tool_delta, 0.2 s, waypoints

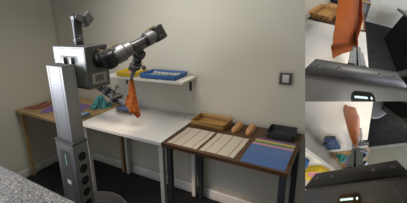R -191 435 2130, -37 91 19, -45 0 -89, 2. L -263 643 2135, 74 40 -54, -59 0 -81, 2. Base. Camera 1645, -2 29 96, 100 6 0

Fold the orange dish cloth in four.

R502503500506502514498 L500501499500498500498 B500500500
